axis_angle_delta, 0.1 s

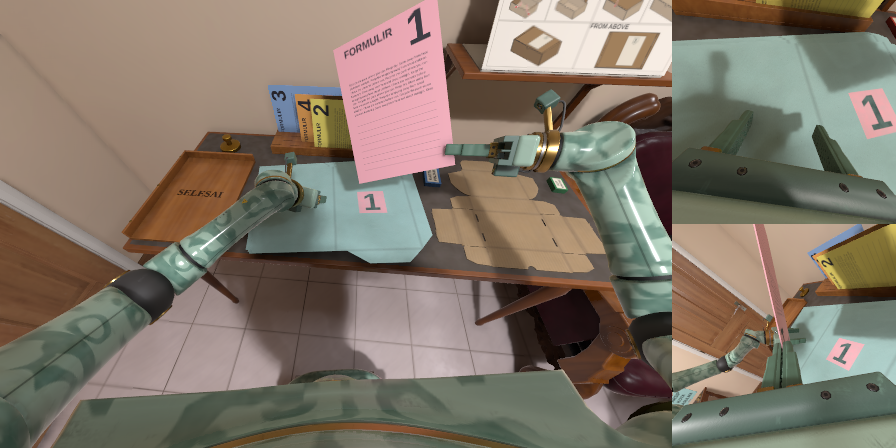R 519 -254 295, 42 87 -24, 70 -48 -53, 0. L 618 52 73, 62 -27 -73, -39 -92 1, 80. Base. Head -3 54. Camera 151 -4 573, 58 -3 -81, -5 -100 0

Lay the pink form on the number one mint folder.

right position: -0.3 0.5 -4.3; rotation: 0.36 0.93 -0.08 12.7; gripper: 0.0
left position: 0.0 0.0 0.0
base: 0.0 0.0 0.0
head: -0.2 -0.1
